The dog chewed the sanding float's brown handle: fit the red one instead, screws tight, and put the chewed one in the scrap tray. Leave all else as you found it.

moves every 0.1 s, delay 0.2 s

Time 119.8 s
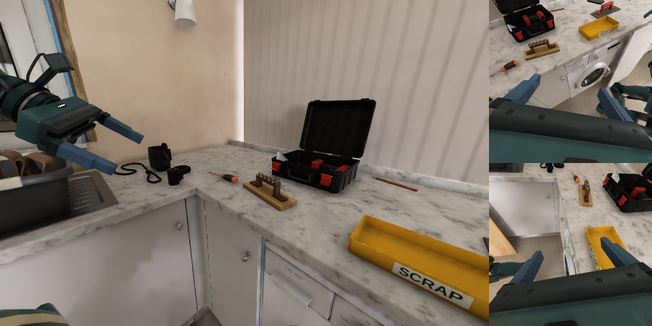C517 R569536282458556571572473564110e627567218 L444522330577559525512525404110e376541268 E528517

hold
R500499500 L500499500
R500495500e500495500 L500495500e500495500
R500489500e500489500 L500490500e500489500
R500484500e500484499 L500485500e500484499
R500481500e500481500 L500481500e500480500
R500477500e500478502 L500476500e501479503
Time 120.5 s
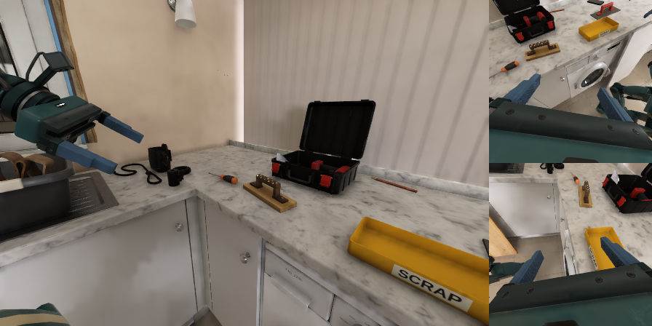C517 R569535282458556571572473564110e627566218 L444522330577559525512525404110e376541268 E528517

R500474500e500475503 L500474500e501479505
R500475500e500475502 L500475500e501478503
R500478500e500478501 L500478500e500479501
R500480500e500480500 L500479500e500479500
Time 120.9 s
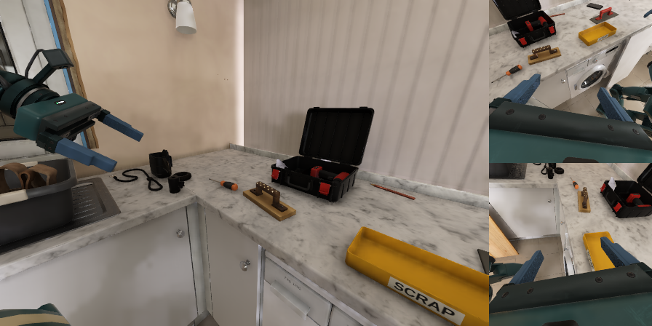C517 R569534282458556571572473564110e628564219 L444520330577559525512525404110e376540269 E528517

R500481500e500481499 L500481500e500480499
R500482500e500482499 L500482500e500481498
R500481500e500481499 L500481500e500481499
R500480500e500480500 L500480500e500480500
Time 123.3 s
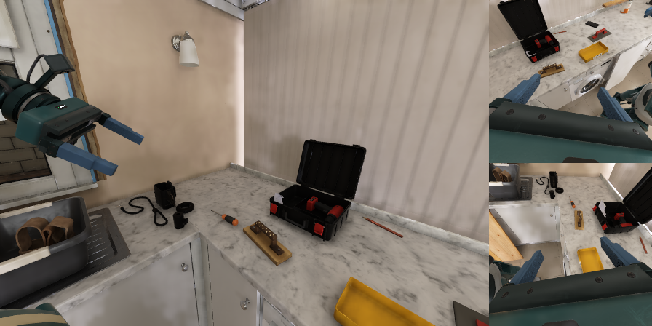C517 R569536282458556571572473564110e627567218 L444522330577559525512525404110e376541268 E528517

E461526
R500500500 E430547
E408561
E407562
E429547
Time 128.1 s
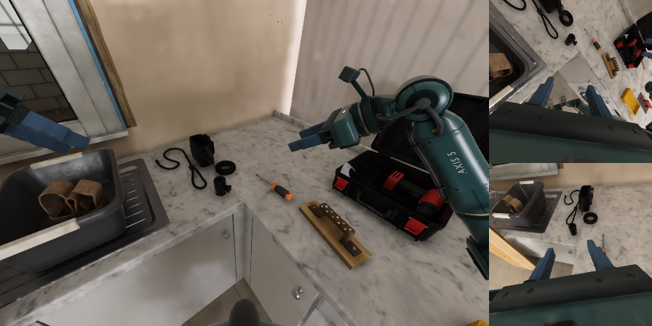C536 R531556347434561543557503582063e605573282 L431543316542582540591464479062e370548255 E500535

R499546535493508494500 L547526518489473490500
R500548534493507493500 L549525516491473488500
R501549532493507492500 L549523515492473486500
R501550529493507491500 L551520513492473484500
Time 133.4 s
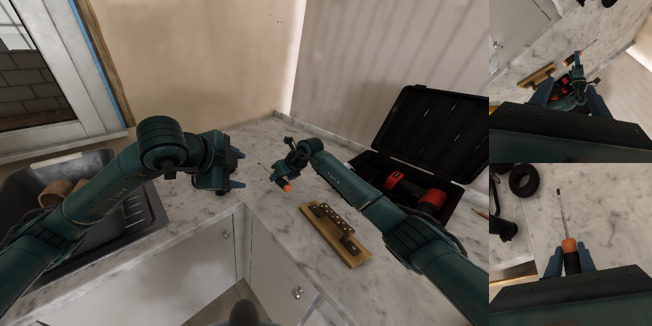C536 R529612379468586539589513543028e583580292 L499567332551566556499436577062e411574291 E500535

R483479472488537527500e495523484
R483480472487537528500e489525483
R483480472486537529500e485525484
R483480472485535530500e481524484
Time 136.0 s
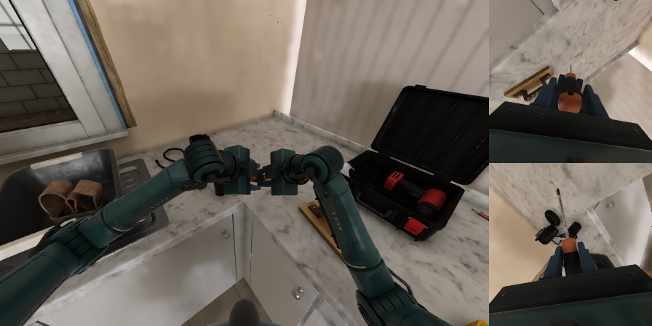C536 R511587349452568556501564423028e568604274 L509582343550565557498435576052e419581291 E500535

L499500500501500500460
L500500500500500500460
L500500500500500500461
hold
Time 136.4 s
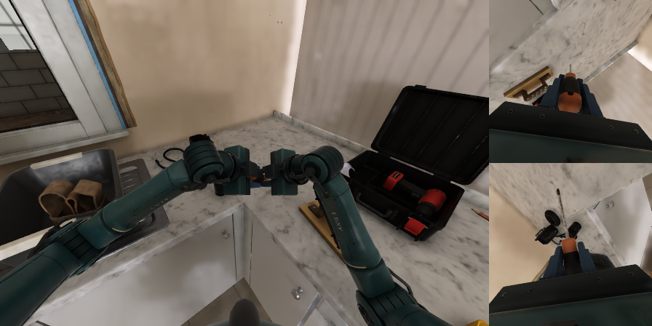C536 R511587349452568556501564423028e568604274 L509582343550564558498434575034e419581291 E500535

hold
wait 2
R500500500500500500530
hold
hold
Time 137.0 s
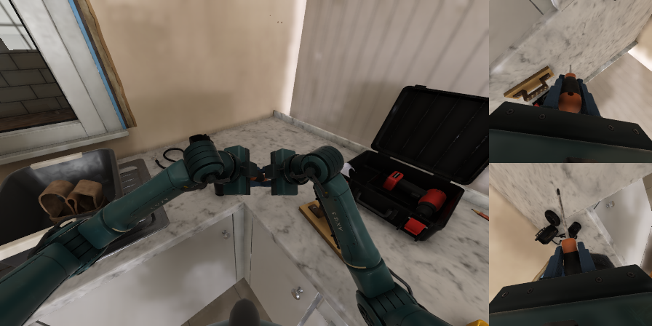C536 R511587349452568556501564423028e568604274 L509582343550564558498434575032e419581291 E500535

hold
hold
hold
hold
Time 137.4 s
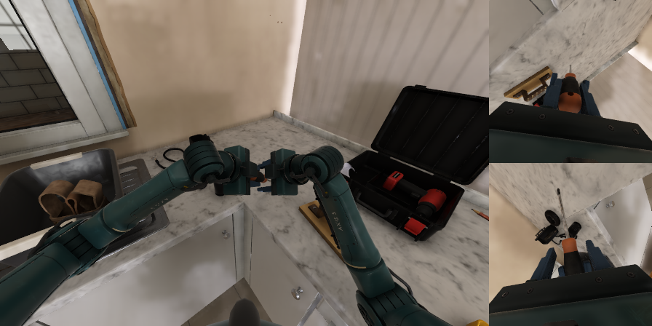C536 R511587349452568556501564423058e568604274 L509582343550565558498434575032e419581291 E500535

hold
R507490491e508498502
R514480482e522492506
R517475478e532485508
R515478480e528485507
R509487488
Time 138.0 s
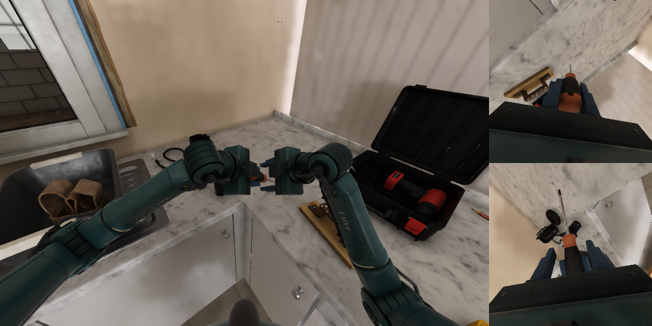C536 R514583345452567557500565424058e572602275 L509581343550565558498434575032e419581291 E500535

hold
R500500500
hold
B499499499
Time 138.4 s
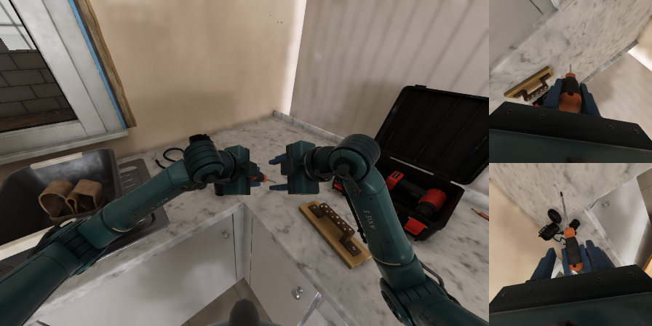C536 R518577340453567557500564424058e579599277 L509581343550565558498434575032e419581291 E500535

B495496489
B489492474
B485489463
B486489465
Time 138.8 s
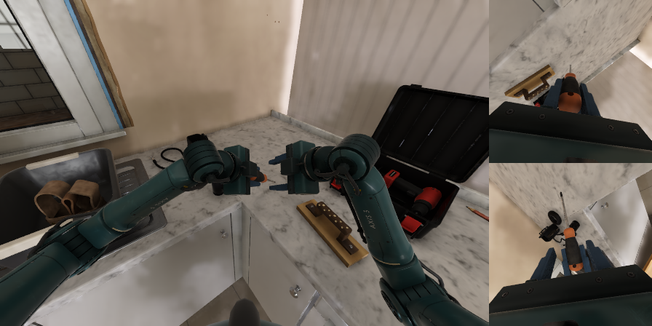C536 R518577340453568556500564423058e580599277 L509582343550564558498434575032e419581290 E500535

B492493480
B498498490
B500500485
B499499470
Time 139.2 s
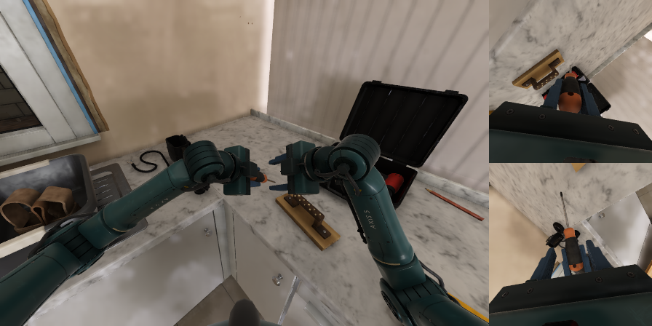C536 R518576340452567557500565424058e579599278 L509581343550565558499434575032e418581291 E500535

B497498456
B496497445
B495496436
B495496429
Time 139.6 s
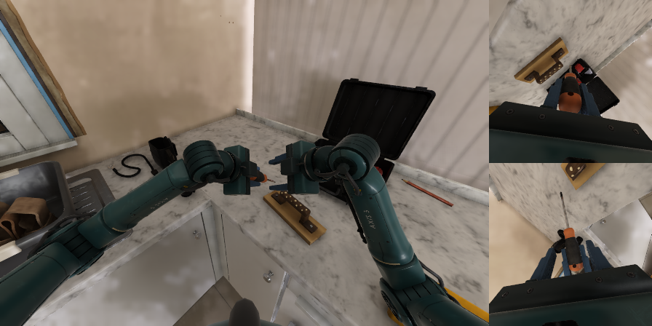C536 R518577340453567557500564423058e578599279 L509581343550565558498434575032e417581289 E500535

B495496426
B495496425
B495496428
B495496433
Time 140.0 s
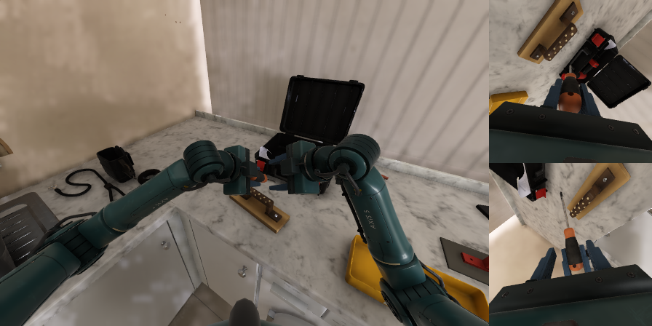C536 R518577340453567557500564423058e577599280 L509581343550565558498434575032e416581289 E500535

B495496441
B496497450
B498498461
B499499476
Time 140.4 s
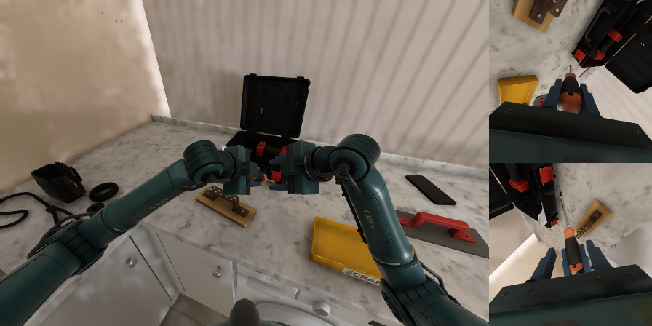C536 R518577340452567557500564423058e578599279 L509581343550565558498434575032e417581290 E500535

B499500489
hold
hold
hold
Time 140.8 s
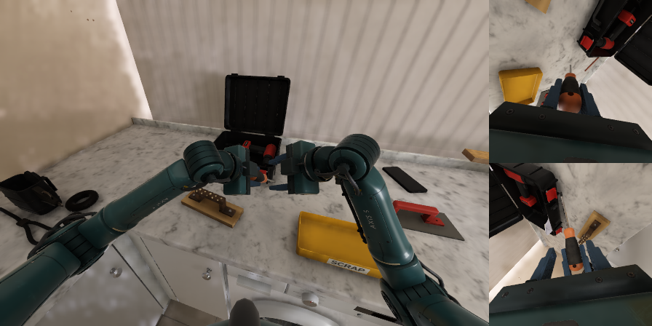C536 R518577340452567557500564423058e579599277 L509581343550565558498434575032e419581291 E500535

hold
hold
hold
L492495504507514514500
L483490507514528527500
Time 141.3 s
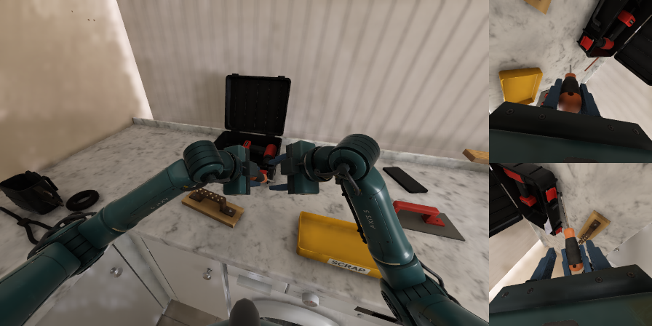C536 R518577340453567557500564423058e579599277 L509581343550565558498434575032e419581291 E500535

L479488509516534532500
L479489509516535532500
L480489509516536530500
L480489509515538529500
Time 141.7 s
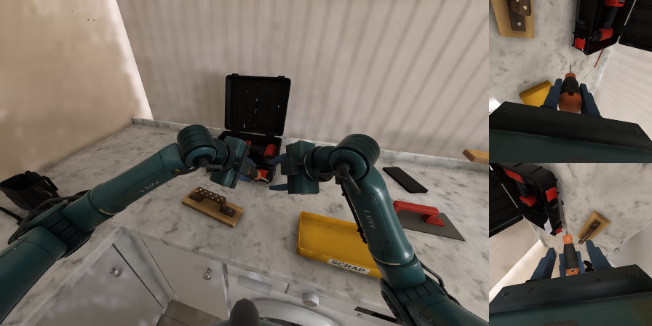C536 R518577340453567557500564424058e579599277 L503578346546571553543430557032e413570294 E500535

L480490509514539528500
R497502500501499498460 L480491508513539527500
R484511500507492488460 L480492508513540527500
R468521501513485478460 L480492509512541526500
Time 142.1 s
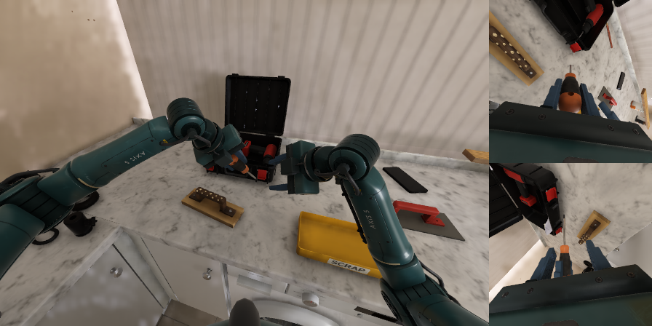C536 R518577340453567557500564424058e579599277 L495574350540580545588453506032e409557297 E500535

R461527501516481472468 L479493509511543525500
R460527501515480471500 L479494509509544523500
R460527500514480471500e491481522 L480495509509544522500
R459527500513479471500e492469530 L480496509508545522500
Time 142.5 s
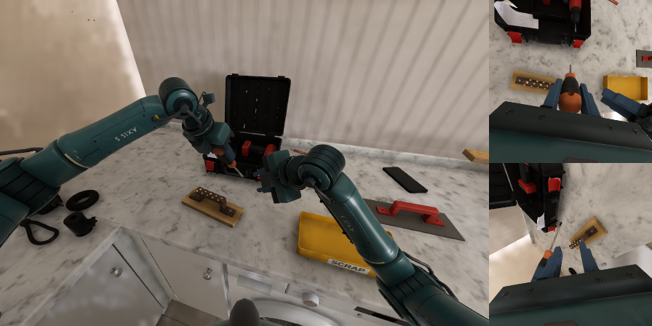C536 R507584340461570559532571437029e578597280 L486571353533587537584492446032e407548297 E500535

R460528500511479470500e487463533 L480497508507546521500
R460527500509479470500e478457534 L480497508506546519500
R460528499508478469500e469455532 L479498509505547518500
R461528500507478469500e460459525 L479500509504547517500
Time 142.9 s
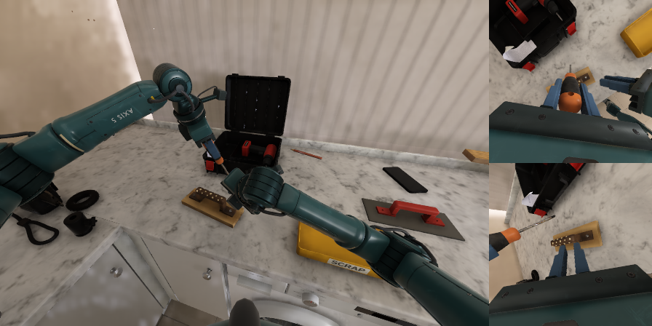C536 R490596341474573563576556467015e573585292 L477570357525593527530519407032e408542298 E500535

R461528500506478469500e451465517 L480501509503548516500
R464525500505480472500e450471509 L480501508502548514500
R478515499503488483500e468483503 L480501508501549513500
R492504499501495494500 L480502508500549512500
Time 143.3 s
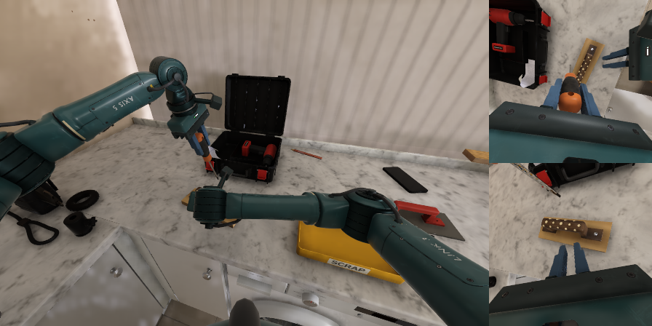C536 R473608341488574566599515501015e556568303 L468569361516597518458523412032e410538299 E500535

L481503508499549511500
L481504509498549510500
L479504509497549508500
L480505508496546507500
